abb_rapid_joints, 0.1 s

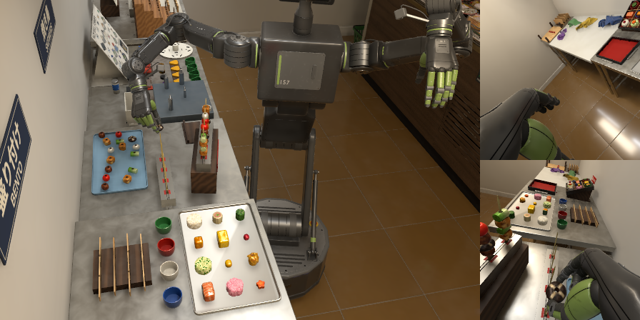R joints 91 134 -102 112 124 -57 -29, 196 -494 190, 0 41 -91, 100 0 0, 17, tips 15 24 124, 15 69 126, 6 44 69, -10 41 61, -21 40 55. L joints 132 51 -87 85 92 -97 35, 482 288 553, 0 0 -100, -100 0 0, 96, tips 15 12 123, 21 -106 124, 4 -106 125, -13 -107 122, -28 -104 102. Torso joints 465. Base. Camera 1566 -160 1161, -78 -2 -63, -5 100 3
T_ROB_R: MoveAbsJ [91.3,134.3,-101.8,111.7,124.4,-56.6,-29.1], vmax, fine, tool0;
T_ROB_R: g_MoveTo 16.8;
T_ROB_R: Set_thumb [15.1,24.3,124.3];
T_ROB_R: Set_index [14.7,68.6,125.9];
T_ROB_R: Set_middle [6.4,43.7,68.7];
T_ROB_R: Set_ring [-9.6,40.9,60.8];
T_ROB_R: Set_little [-21.3,40.4,54.7];
T_ROB_L: MoveAbsJ [131.7,51.0,-86.6,85.2,92.5,-97.4,34.6], vmax, fine, tool0;
T_ROB_L: g_MoveTo 96.0;
T_ROB_L: Set_thumb [15.1,12.0,123.1];
T_ROB_L: Set_index [21.1,-105.7,124.2];
T_ROB_L: Set_middle [4.0,-106.2,125.3];
T_ROB_L: Set_ring [-12.5,-106.9,121.5];
T_ROB_L: Set_little [-28.1,-104.4,102.2];
Set_torso [464.9];
Set_base [0.0,0.0,0.0];

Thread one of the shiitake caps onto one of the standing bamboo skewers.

T_ROB_R: MoveAbsJ [91.8,134.2,-103.8,111.9,123.9,-55.2,-29.7], vmax, fine, tool0;
T_ROB_R: g_MoveTo 2.1;
T_ROB_R: Set_thumb [15.4,28.8,123.3];
T_ROB_R: Set_index [15.2,63.8,125.1];
T_ROB_R: Set_middle [6.3,43.6,69.1];
T_ROB_R: Set_ring [-9.7,41.1,60.7];
T_ROB_R: Set_little [-21.0,40.4,54.6];
Set_base [0.1,0.0,0.0];
